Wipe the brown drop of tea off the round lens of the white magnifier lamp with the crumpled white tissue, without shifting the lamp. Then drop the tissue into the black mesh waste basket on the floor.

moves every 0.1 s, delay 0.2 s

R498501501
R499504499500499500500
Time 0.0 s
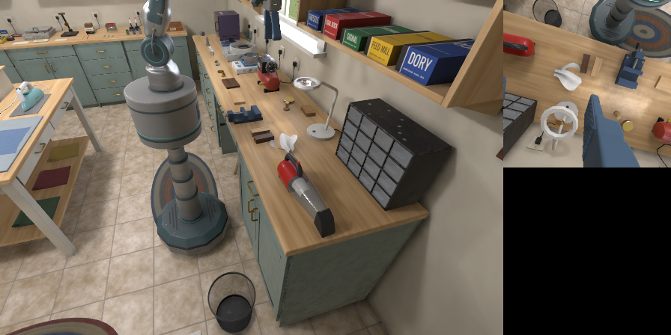C541 R519573549499600500473500596090e425486554

R502511498500498501500
R505521494500495502500
R508531488500491502500
R510539484500487502500
R511544481501484502500
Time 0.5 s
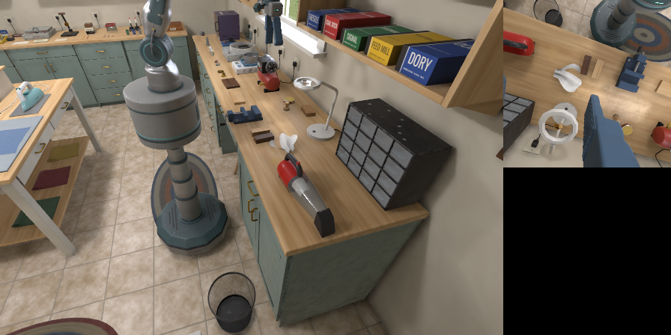C541 R521579546497600500468499595090e428487553

R511545481501483501500
R510543481501482500497
R508540483500482499500
R508538484500482499500
R508537486500482498500
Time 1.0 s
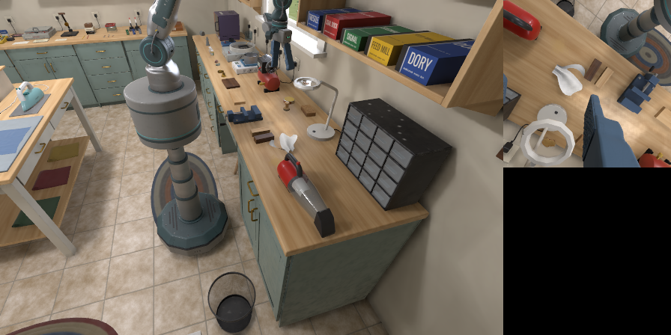C541 R527601536494600501442496581087e442493549

R508536487501482498500
R507535487500482498500
R507534488500482498500
R507534488500482498500
R507535488500482498500
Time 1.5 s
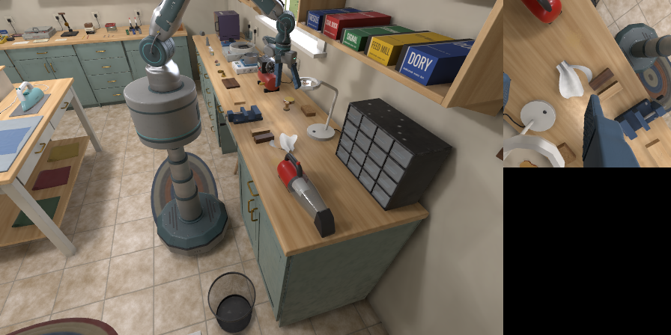C541 R532620528496600501419496558087e453501545

R507535489500481498500
R506535490499481497497
R506536489499482497500
R506537489499482498500
R506538490499482498500
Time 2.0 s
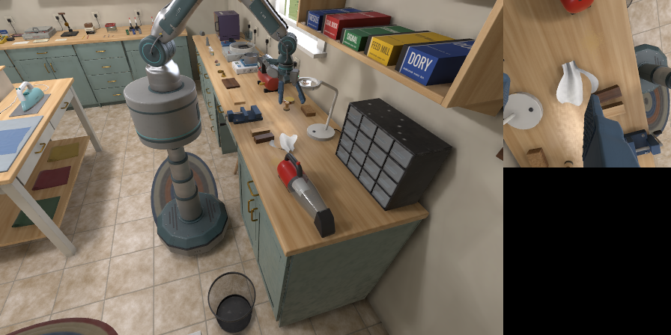C541 R536638522499600500404499528087e463510540

R506539490499482498496
R505542490499482498500
R506545490499482498500
R506548491499483498500
R504551492499484498500
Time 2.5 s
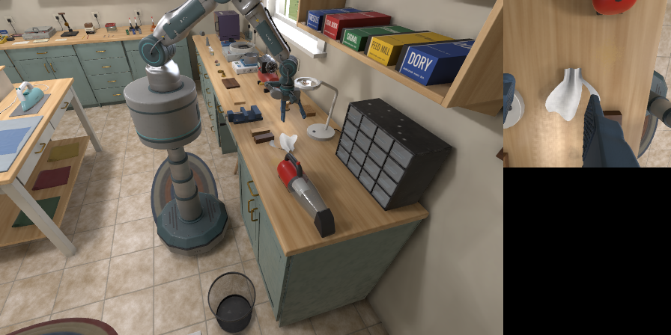C541 R540658516501600500400501495083e473522536

R503551493499488499500
R501548495500493500500
R500538498500498501500
R499526500500500501500
R499514501
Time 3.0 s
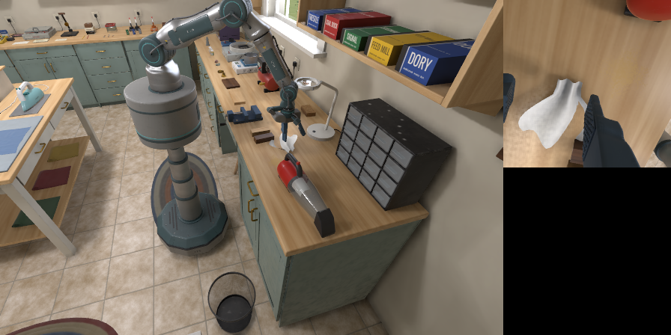C541 R542684512501600500403501474083e483541531

hold
hold
hold
hold
hold
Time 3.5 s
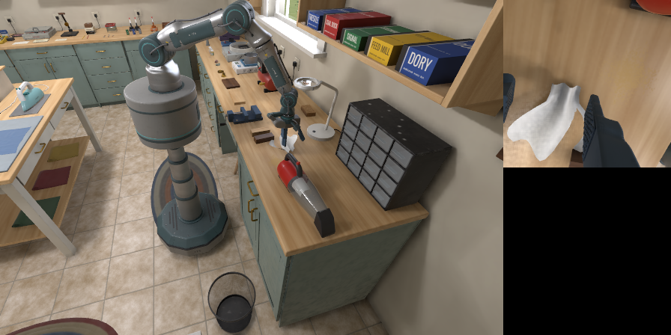C541 R543689512500600500403500474083e486547530

hold
R497500502
hold
hold
hold
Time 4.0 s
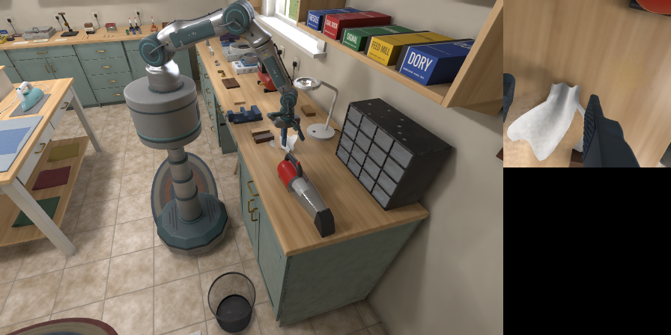C541 R542689512500600500403500474083e486547530

R498507503
R498514504
R498520505500500501500
R499520504
R498520503
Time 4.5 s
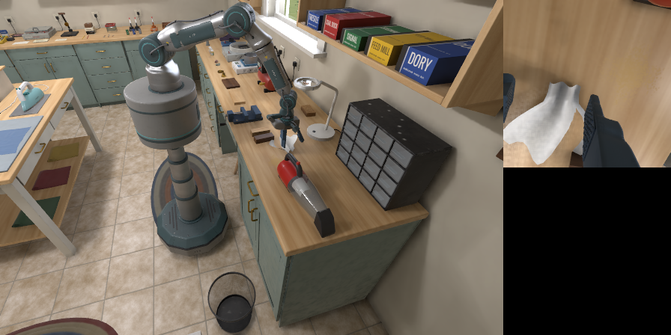C541 R542692513500600500403500474083e487549530

R498518502
R497517501
R498514501
R499509501
R499503501
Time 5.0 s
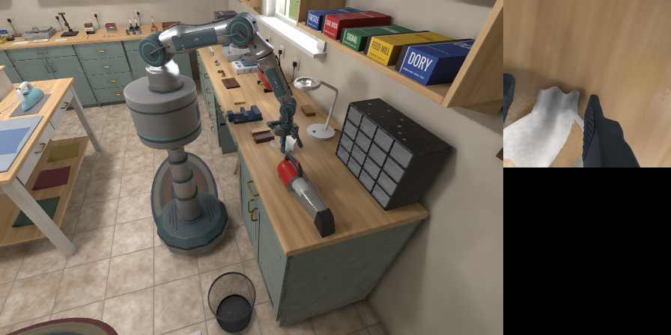C541 R542702514499600500403499474083e489557530

hold
R498500501500500500460
R498500501500500500460
R498500500500500500460
R498500500500500500460
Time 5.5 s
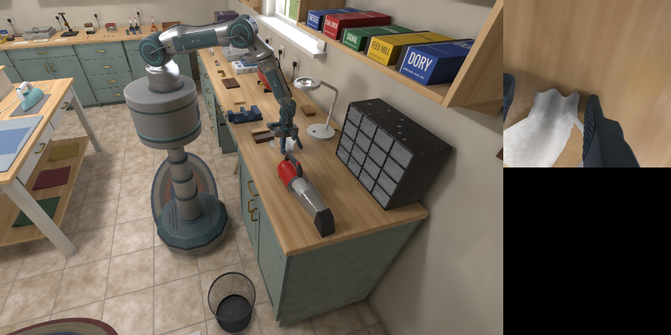C541 R542704514500600500403500474083e490559530

R498500501500500500460
R499500501500500500490
R499500501499500499490
R498500501499500499490
R498500501500500500490
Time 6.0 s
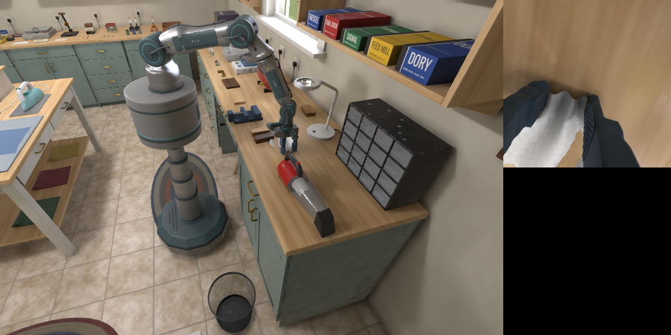C541 R542704513499600501403500474048e490559530

R499500501500500500490
R499500501500500500490
R498500501500500500490
R498500501500500500490
R498500501500500500490
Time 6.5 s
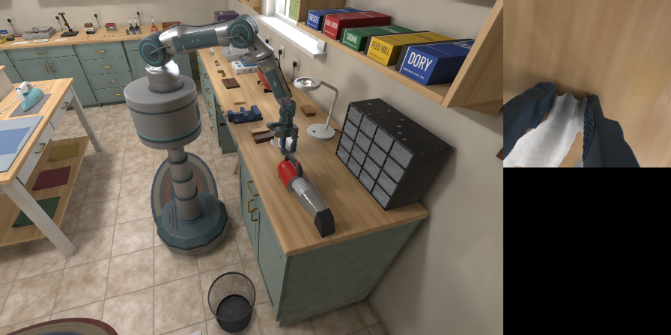C541 R542704514500600500403500474042e490559530

R498500501500500500490
R498500501500500500490
R498499500500500500490
R495494500500501500490
R490486499499501501500
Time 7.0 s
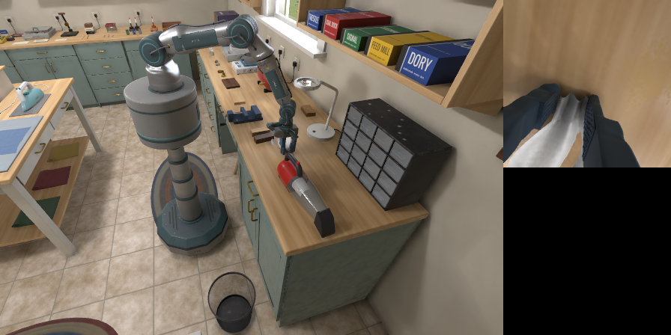C541 R542704514500600500403500474036e490559530

R483473498498499502500
R478463497496496503500
R477454498493491503490
R479451500490487503500
R483452503488485503500
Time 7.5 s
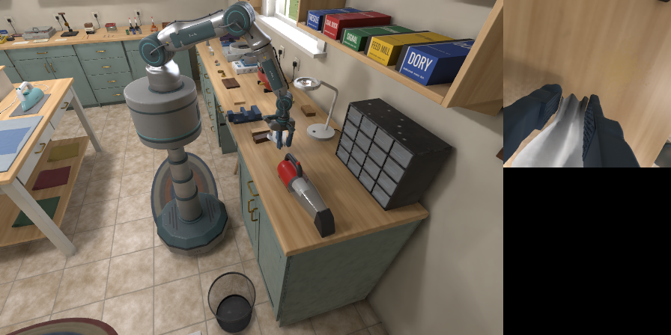C541 R536694512498600498404497473034e486548530

R487456504488485503500
R490460505488484502500
R493462505488484500500
R494463507488484499500
R495464508489485499500
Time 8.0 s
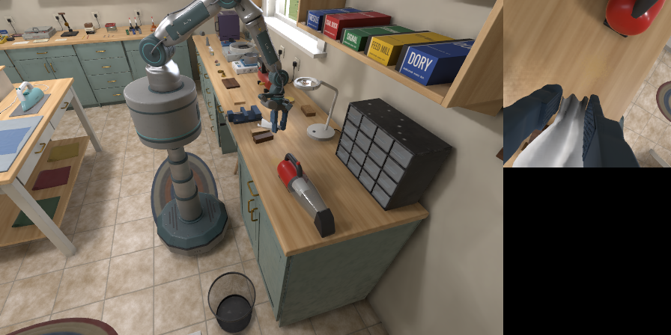C541 R528668513498597477416486448033e477527540

R497465508489484499500
R498466508489484498500
R499466509489484497500
R500466510489485497500
R501466510490484496500
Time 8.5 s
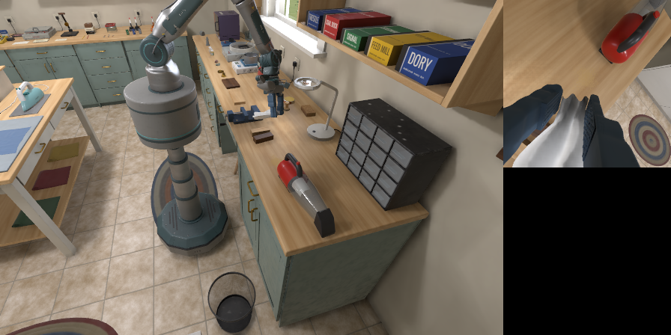C541 R528649517511591459433476430033e467513549

R501466510490484495500
R502465511491484494500
R503465512491485494500
R504464512491485494500
R504463513491484493500
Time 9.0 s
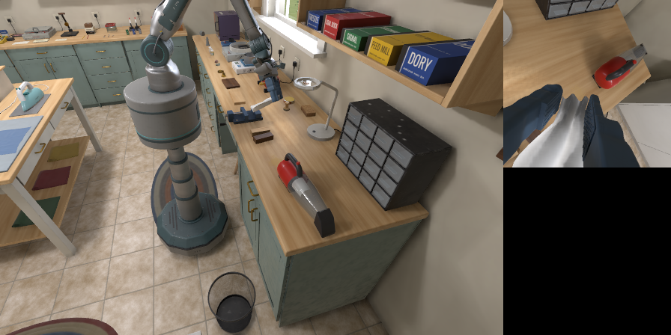C541 R529631521531581450452468418033e455501556

R505461513492484491500
R505459513493485491500
R506456514493485490500
R506454514493486489500
R505454512494487489500
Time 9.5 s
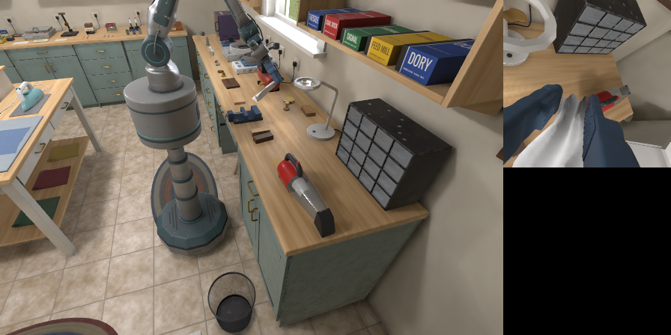C541 R533611527555567451471461413033e440492558

R505456510495489490500
R503464507496492492500
R502475504498496494500
R500488502499498496500
R500496502
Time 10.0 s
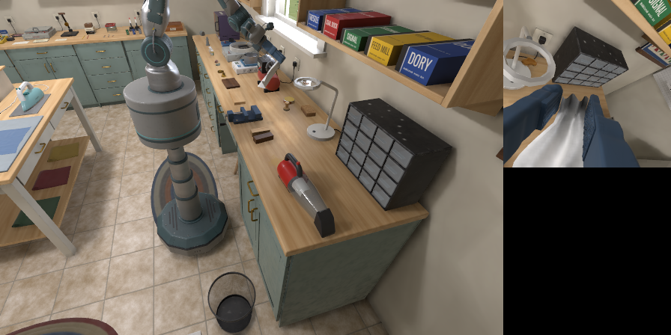C541 R535591532573553458481457412033e423485557

hold
hold
hold
hold
R498500502
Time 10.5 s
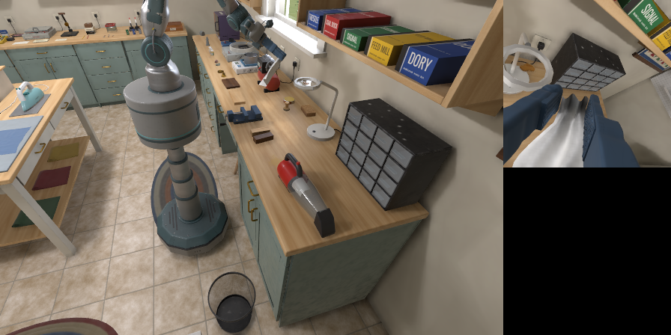C541 R536587532576550459481457412033e421485557

R498500503
hold
hold
hold
R501499505498500499500
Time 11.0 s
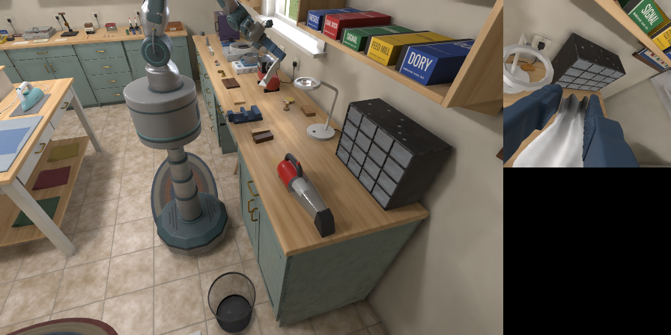C541 R536588532576551459481457412033e421485557

R504499509495500498500
R509500515490499496500
R513500520487499493500
R516499524484498492500
R517498526483498492500
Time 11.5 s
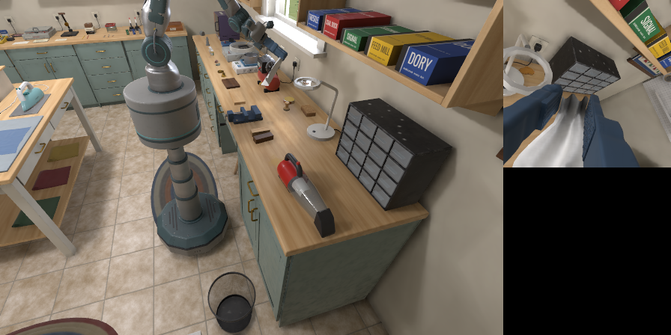C541 R539587536578544455480449416033e425486559

R517498527483498491500
R517499527483498491500
R517499527482498491500
R517499527482498491500
R517499527482498491500
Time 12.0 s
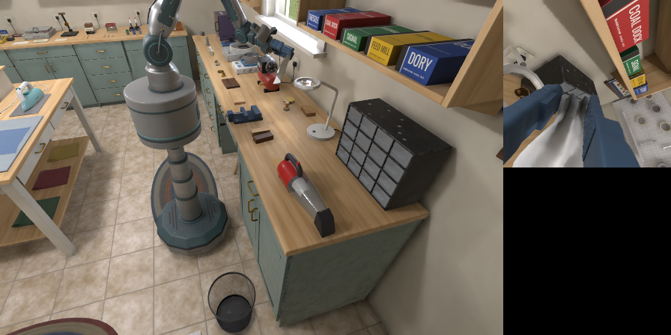C541 R548586549584517448473430434033e442494569

R517499527482498491500
R517499526482498492500
R518501524484498492500
R522506521489499495500
R527511517495499497500
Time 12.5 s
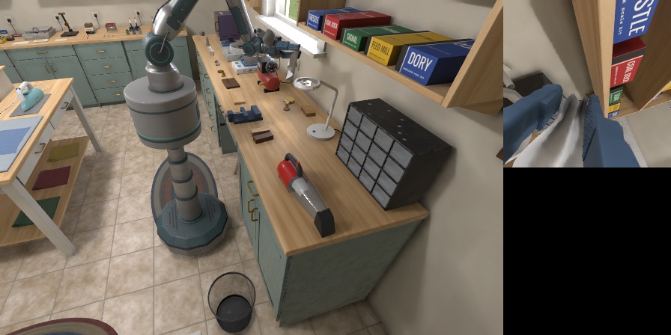C541 R557586561586491449465418455033e458509581

R527514512
R523516509
R519514508
R517511507
R517507504
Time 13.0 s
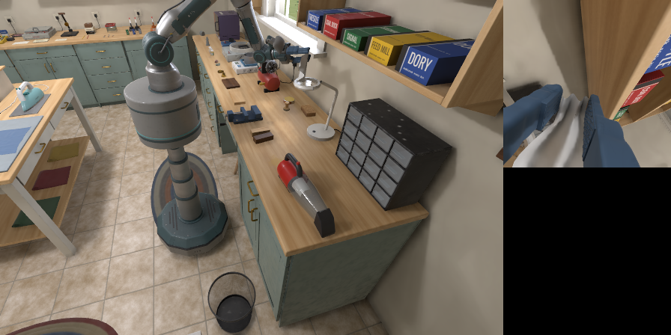C541 R572592568585481451461416463033e469522586

R516504500
R508501492
R497501487
R487501488
R481501494
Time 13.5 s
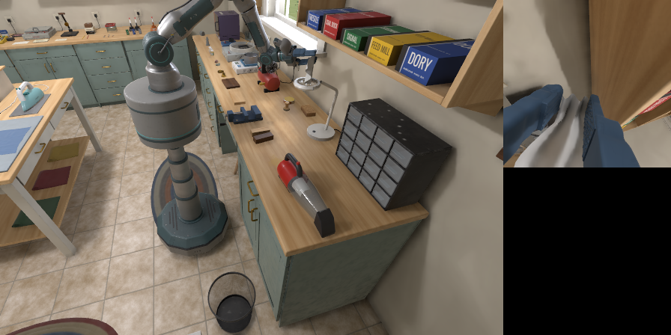C541 R579594567585482451461416463033e473527585

R478502501
R478501508
R483501514
R489500517
R499500518
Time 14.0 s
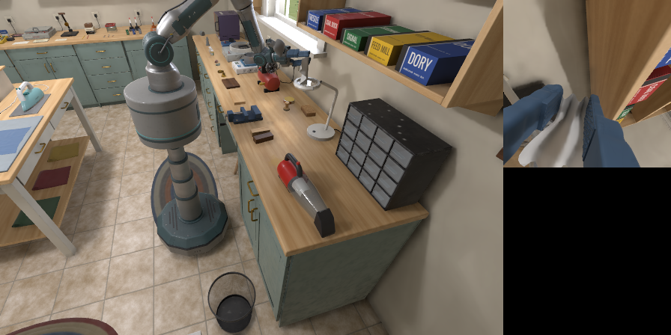C541 R570594567586482452461416463032e470524585

R509500516
R515500512
R518500508
R519500504
R519500499
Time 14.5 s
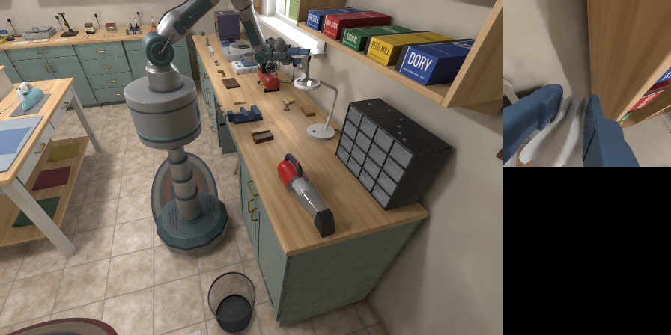C541 R574594574585482451461416463033e470526589

R518500496
R517500493500499500500
R514501489
R509501486
R501501484
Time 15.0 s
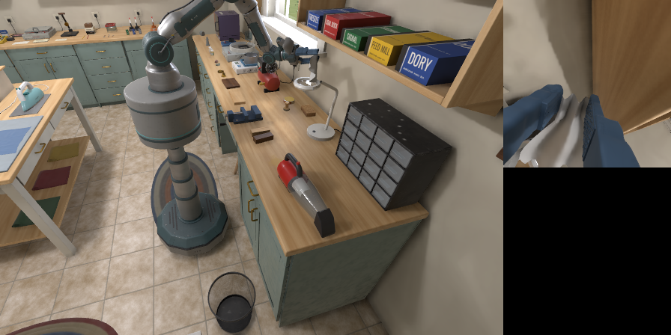C541 R584594572585482451461415464033e474530587

R492501483
R485501484500499499490
R482500486
R479501491
R478502495
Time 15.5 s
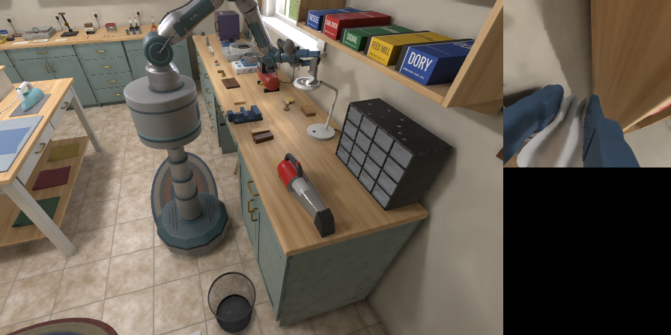C541 R582594564586482452462416463032e474528582

R478501502
R478500507
R479500512
R482500514
R486500517
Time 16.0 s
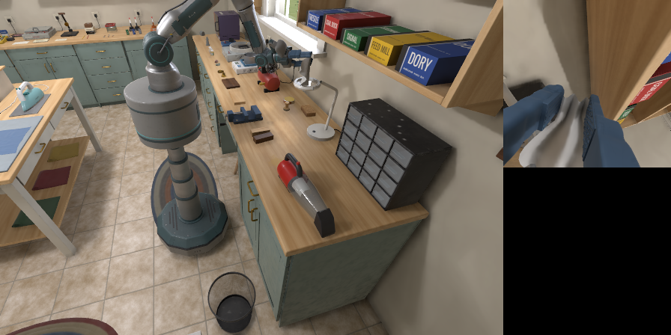C541 R572594563586482452462415463031e471523582

R491500518
R499498515
R507493511
R507487504
R500481499
